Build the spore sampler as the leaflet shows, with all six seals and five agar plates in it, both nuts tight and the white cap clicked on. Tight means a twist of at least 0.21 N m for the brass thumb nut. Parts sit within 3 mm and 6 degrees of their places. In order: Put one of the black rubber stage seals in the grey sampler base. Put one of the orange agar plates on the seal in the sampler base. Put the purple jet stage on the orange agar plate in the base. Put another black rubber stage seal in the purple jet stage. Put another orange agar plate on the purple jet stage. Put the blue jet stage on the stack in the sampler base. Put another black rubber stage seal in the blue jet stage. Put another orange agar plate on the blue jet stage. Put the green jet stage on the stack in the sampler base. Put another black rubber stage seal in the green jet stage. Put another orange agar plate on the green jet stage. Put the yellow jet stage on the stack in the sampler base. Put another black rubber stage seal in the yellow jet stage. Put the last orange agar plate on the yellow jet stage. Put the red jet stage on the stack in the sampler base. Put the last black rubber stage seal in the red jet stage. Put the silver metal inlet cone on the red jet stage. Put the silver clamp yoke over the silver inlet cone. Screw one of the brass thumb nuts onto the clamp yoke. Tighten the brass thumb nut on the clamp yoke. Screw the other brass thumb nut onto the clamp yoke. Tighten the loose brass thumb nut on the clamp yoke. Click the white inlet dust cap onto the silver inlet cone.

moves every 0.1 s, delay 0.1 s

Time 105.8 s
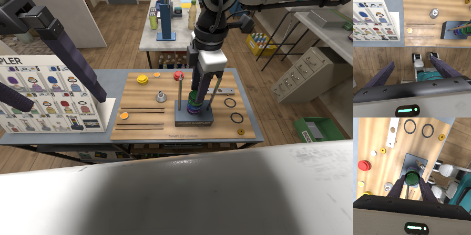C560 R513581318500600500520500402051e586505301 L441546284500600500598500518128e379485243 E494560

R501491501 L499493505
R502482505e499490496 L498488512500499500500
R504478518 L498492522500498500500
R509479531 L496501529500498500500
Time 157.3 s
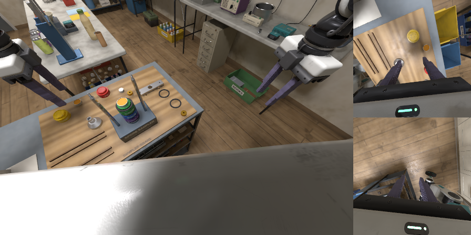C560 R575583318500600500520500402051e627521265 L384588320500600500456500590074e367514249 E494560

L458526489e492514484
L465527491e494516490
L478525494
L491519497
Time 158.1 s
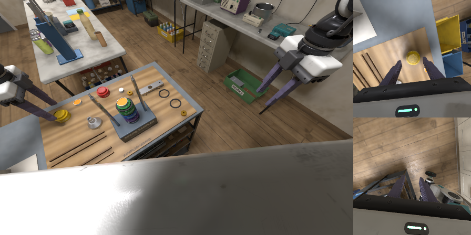C560 R575583318500600500520500402051e627521265 L365604315500600500456500590074e363522241 E494560

hold
L499507502
L498516504
L499523503
L500525500
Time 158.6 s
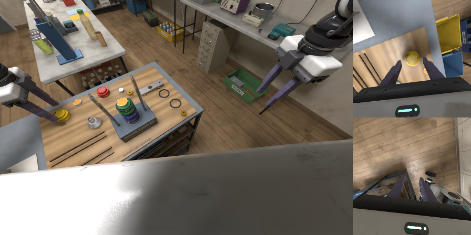C560 R575583318500600500520500402051e627521265 L365607316500600500456500590074e363523243 E494560

L500519499
L500512500
hold
L500502500
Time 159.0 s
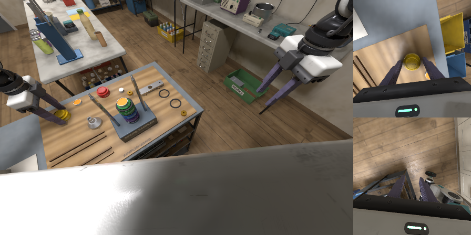C560 R575583318500600500520500402051e627521265 L365615316500600500456500590074e364525244 E494560

L500500500500500500477
hold
hold
hold
hold
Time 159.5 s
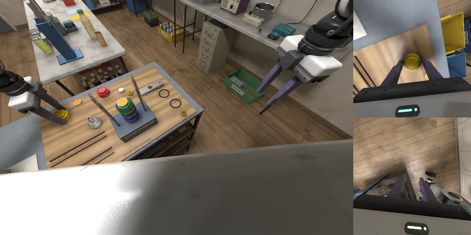C560 R575583318500600500520500402051e627521265 L365616316500600500456500590058e364525245 E494560

hold
L500500500500500500492
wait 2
L504491500
L511481500
L523472501
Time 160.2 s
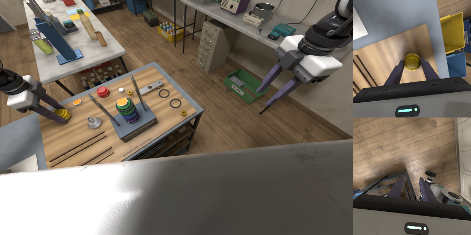C560 R575583318500600500520500402051e627521265 L366614316500600500456500590057e364525244 E494560

L534467501
L539465501
L540465500e504484505
L541466500
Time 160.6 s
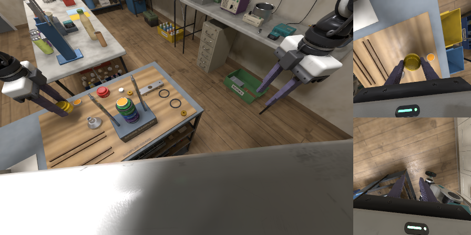C560 R575583318500600500520500402051e627520265 L381599316499600500456500590057e364521244 E494560

L542466500
L542466501
L541466501
L542467500
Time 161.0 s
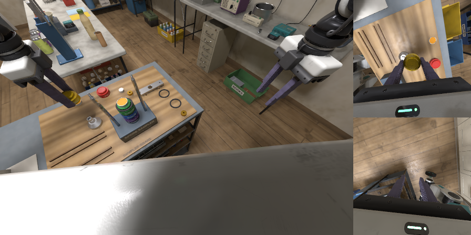C560 R575583318500600500520500402051e627520265 L400584317500600500456500590057e367514248 E494560

L543467500e515479517
L543468500e517477517
L543468500500499500500
L544470498
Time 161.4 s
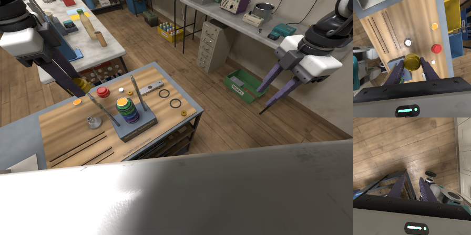C560 R575583318500600500520500402051e627521265 L419570317499600500455500590057e373505256 E494560

L545473495
L547480489
L547488484e520483511
L540499483e517487509
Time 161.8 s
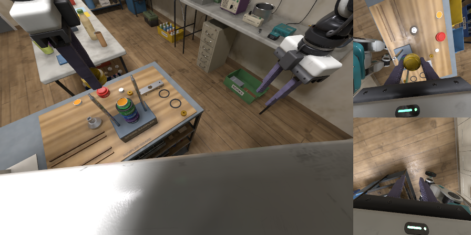C560 R575583318500600500520500402051e627520265 L440559314499600500455500589057e382497264 E494560

L530508485e511494508
L517514491e505500506
L507516496
L502510498
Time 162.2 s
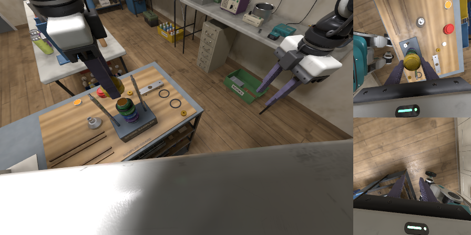C560 R575583318500600500520500402051e627521265 L451563308499600500455500589057e388493267 E494560

hold
L500500500
hold
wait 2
L500507500
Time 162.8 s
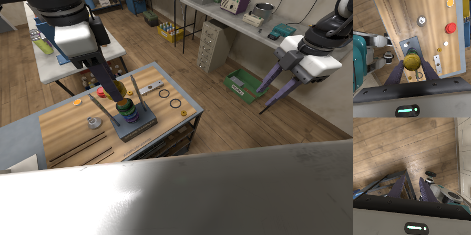C560 R575583318500600500520500402051e627521265 L451565308500600500455500589057e388494268 E494560

L499516500
L499523501
L500525501
L500520500
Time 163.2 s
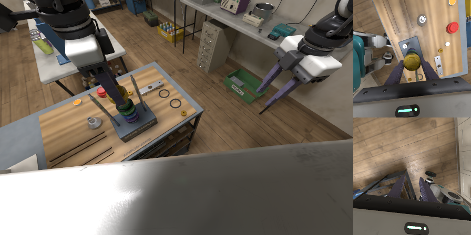C560 R575583318500600500520500402051e627521265 L451571308499600500455500589057e387497269 E494560

L500513499
L500509500
L500508500500500500513
L500505500
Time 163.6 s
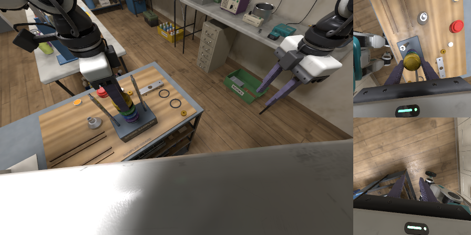C560 R575583318500600500520500402051e627521265 L451578308500600500455500589057e387500271 E494560

hold
hold
hold
hold
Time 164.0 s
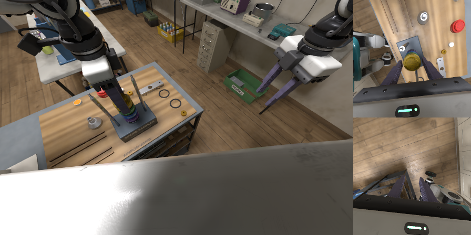C560 R575583318500600500520500402051e627521265 L451580308500600500455500589070e387500271 E494560

hold
hold
L500489500
L501478499e501489494
L504473496e502486493
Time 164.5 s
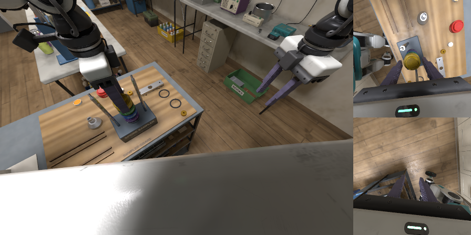C560 R575583318500600500520500402051e627521265 L451576308500600500455500589070e387500271 E494560

L508474491e504487495
L518481482e509487499
L528491474e514486503
L534501477
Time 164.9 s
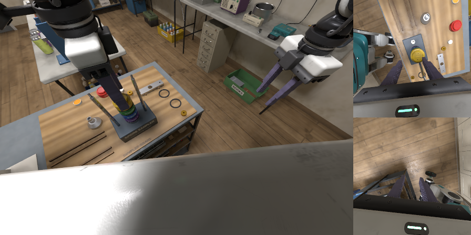C560 R575583318500600500520500402051e627520265 L457567302500600500455500589070e389494269 E494560

L535510486
L536519502
L536525516
L532529526
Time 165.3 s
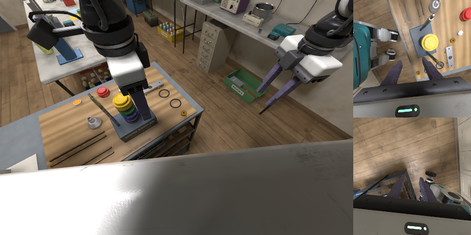C560 R575583318500600500520500402051e627520265 L473572299499600500455500589070e401491276 E494560

L528530533
L524531538e530519521
L522531540501501499500e529521519
L519532541e528525518
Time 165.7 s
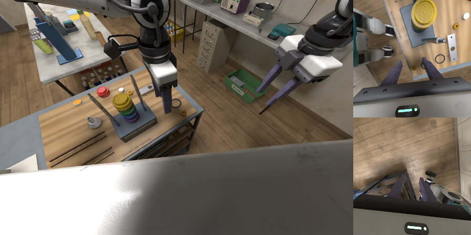C560 R575583318500600500520500402051e627520265 L485586314499600499455501589070e416498287 E494560

L517533541e528528516
L516532539e528528513
L514530535
L509525525
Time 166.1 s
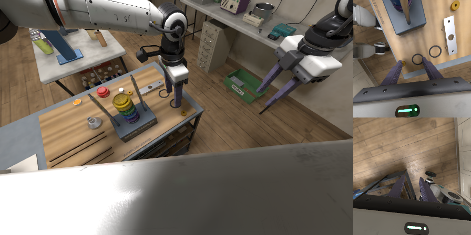C560 R575583318500600500520500402051e627521265 L492598329499600499456501590070e429510295 E494560

L503518514
L500510507
hold
hold
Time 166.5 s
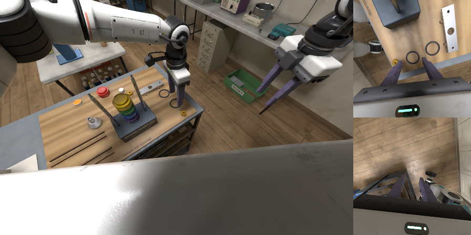C560 R575583318500600500520500402051e627521265 L495607336500600500456500590070e435517297 E494560

hold
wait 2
L499507500
L499515501
L499521501
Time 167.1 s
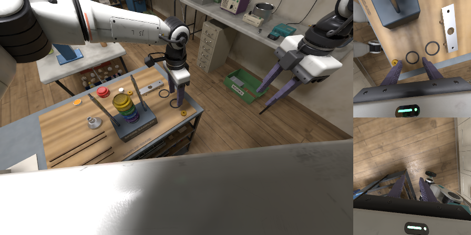C560 R575583318500600500520500402051e627521265 L494607336500600500456500590070e435518297 E494560

L499522501
L499518500
L500511501
L501505501
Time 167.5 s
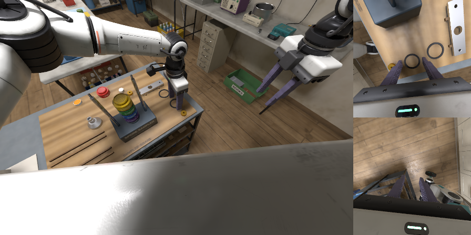C560 R575583318500600500520500402051e627521265 L494617337500600500456500590070e435523297 E494560

L500502500
hold
L500501500500500500460
hold
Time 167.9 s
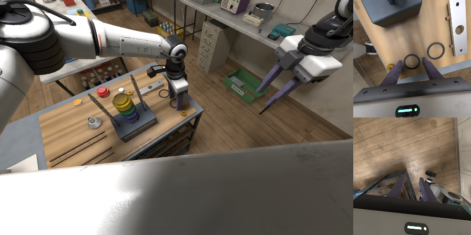C560 R575583318500600500520500402051e627521265 L494618337500600500456500590070e436524298 E494560

hold
hold
hold
hold
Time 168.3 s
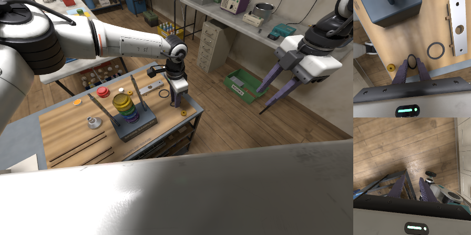C560 R575583318500600500520500402051e627521265 L494618337500600500456500590032e436524298 E494560

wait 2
L499490498
L498478495
L494465490
L490457483
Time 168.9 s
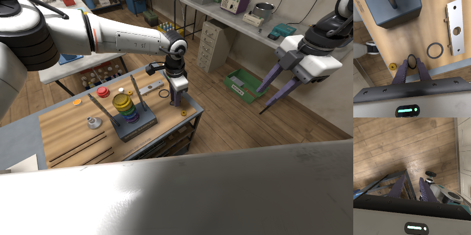C560 R575583318500600500520500402051e627520265 L494615336500600500456500590032e434520297 E494560

L488453478
L486453475e477466487
L485454473e477467485
L484454473e477470483
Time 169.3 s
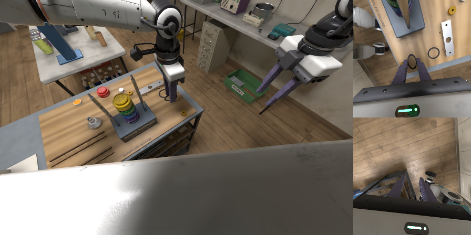C560 R575583318500600500520500402051e627521265 L489593327500600501456499590032e424506293 E494560

L482455473
L480456473
L478456474
L475458476
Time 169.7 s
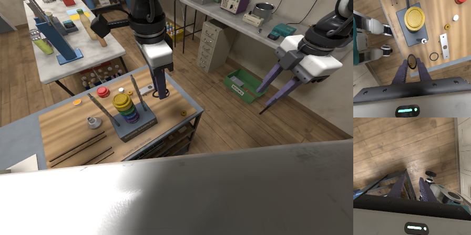C560 R575583318500600500520500402051e627521265 L481573315500600501456499590032e413494284 E494560

L469462478
L463467482499499501500
L459477491e470497476
L460489500e473503481
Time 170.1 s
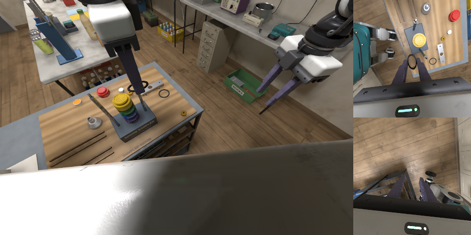C560 R575583318500600500520500402051e627521265 L468556305500600501455499589032e399488273 E494560

L466502507e479509489
L474513510e485511495
L485518508499500500500
L494517504
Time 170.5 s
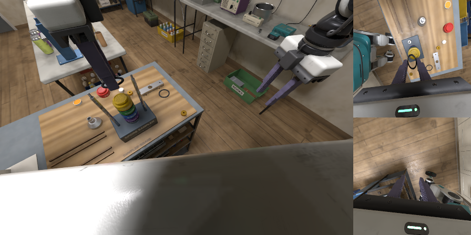C560 R575583318500600500520500402051e627521265 L454555307500600500455500589032e389491267 E494560

L499511501
hold
hold
hold
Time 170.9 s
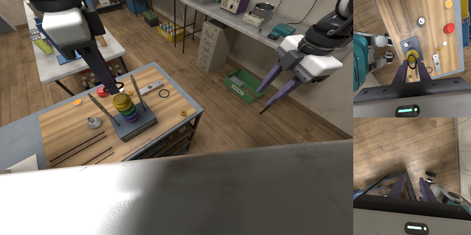C560 R575583318500600500520500402051e627521265 L451561308500600500455500589032e388494267 E494560

hold
L499507500
L499515500
L499520500
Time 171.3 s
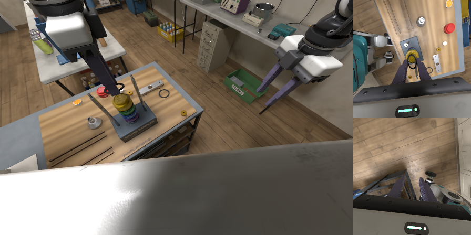C560 R575583318500600500520500402051e627521265 L451563308500600500455500589032e388494268 E494560

L499522500
L499518500
L500511500500500500529
L500505499
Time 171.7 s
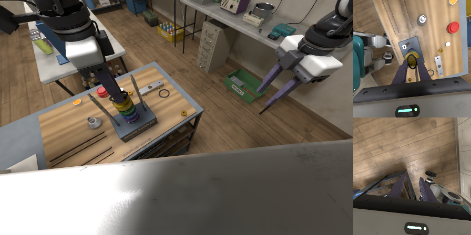C560 R575583318500600500520500402051e627520265 L451571308500600500455500589032e387498269 E494560

L500502500
hold
hold
hold
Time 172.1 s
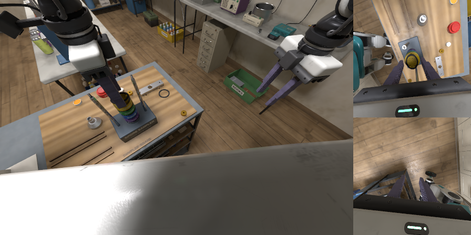C560 R575583318500600500520500402051e627521265 L451572308500600500455500589061e387498270 E494560

L500499500
L500498500
L500497500
hold
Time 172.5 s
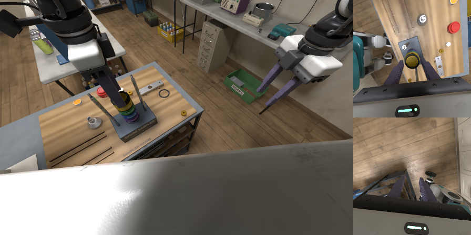C560 R575583318500600500520500402051e627520265 L451572308500600500455500589061e387498269 E494560

hold
L500500500500500500489
hold
hold
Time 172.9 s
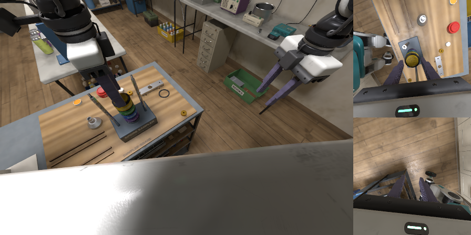C560 R575583318500600500520500402051e627520265 L451571308500600500455500589061e387498269 E494560

hold
hold
hold
L500501500
L500504500
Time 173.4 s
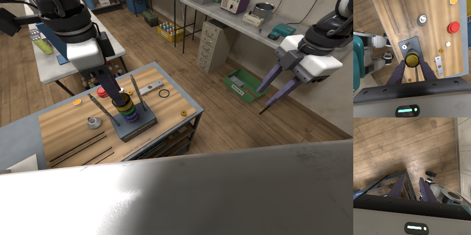C560 R575583318500600500520500402051e627520265 L451571308500600500455500589050e387498269 E494560

L500506500
L500506500
L500506500
hold
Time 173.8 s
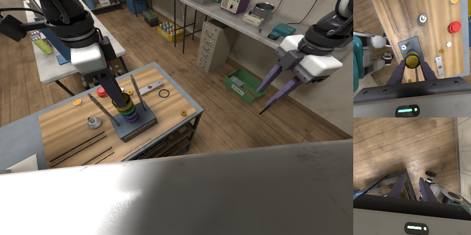C560 R575583318500600500520500402051e627520265 L451574308500600500455500589050e387499270 E494560

hold
L499492501e501493497
L496482503
L486480509
